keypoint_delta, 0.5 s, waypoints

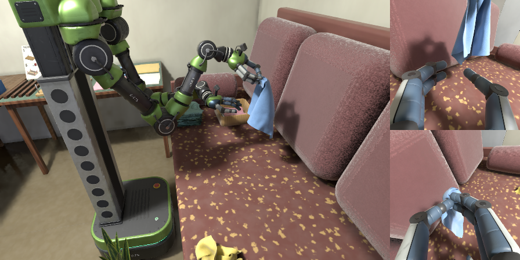R 230 344 872, 66 50 -56, -70 15 -70, 0, tips 0 -10 144, 12 -1 145, -12 2 146. L 166 526 973, 84 11 -53, -53 0 -85, 32, tips 0 25 145, 12 -24 147, -12 -24 147. Base. Camera 1454, -3 55 84, 100 5 0

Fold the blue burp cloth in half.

R527500525448500447440500459t500523487i500485492m500480489 L487496463524500531507500529t500500500i500500500m500500500 B500500500
